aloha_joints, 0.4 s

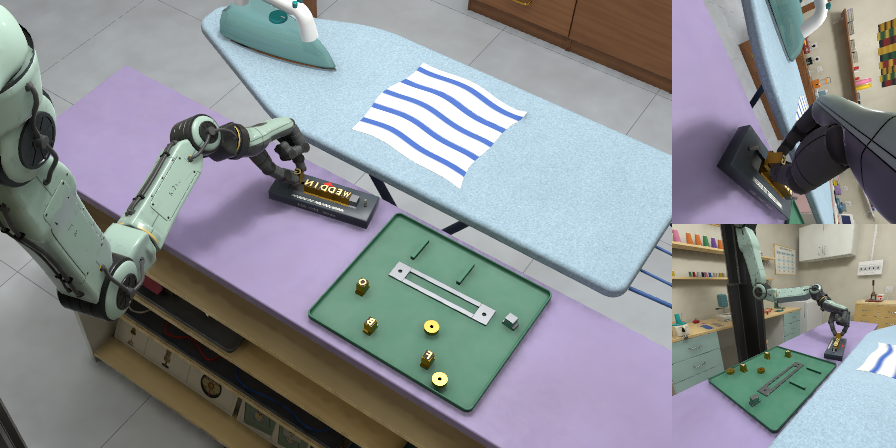R joints -41 6 89 -40 -53 8, 592 274 69, 43 -38 -82, 81 57 15, 4, tips 20 39 148, 22 70 150, 8 54 76, -13 52 68. Torso joints 762. Camera 43 -875 1408, 31 57 -76, 87 -49 -1
[-0.709, 0.111, 1.548, -0.692, -0.928, 0.144, 0.04, 0.020, 0.039, 0.148, 0.022, 0.070, 0.150, 0.008, 0.054, 0.076, -0.013, 0.052, 0.068, 0.762]

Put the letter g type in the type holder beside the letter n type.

[-0.700, 0.096, 1.516, -0.719, -0.858, 0.185, 0.00, 0.022, 0.056, 0.142, 0.024, 0.053, 0.143, 0.008, 0.054, 0.076, -0.013, 0.052, 0.068, 0.762]
